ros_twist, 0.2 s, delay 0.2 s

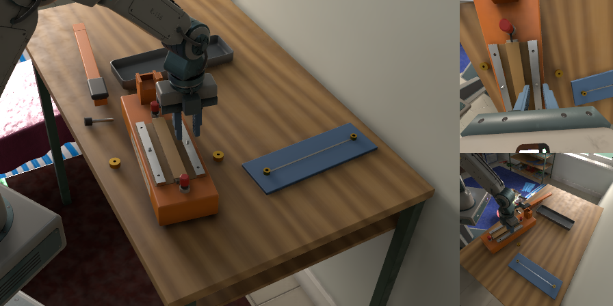R 452 -224 102, 1 0 -100, 76 -64 1, 26. Base. Camera -327 -757 909, 64 36 -68, 52 -86 4

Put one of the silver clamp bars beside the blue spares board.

twist: {linear: {x: 0.001, y: -0.002, z: -0.038}, angular: {x: 0.01, y: 0.00, z: -0.04}}
gripper: {position: 0.026}
cmd_vel: {linear: {x: 0.000, y: 0.000}, angular: {z: 0.00}}
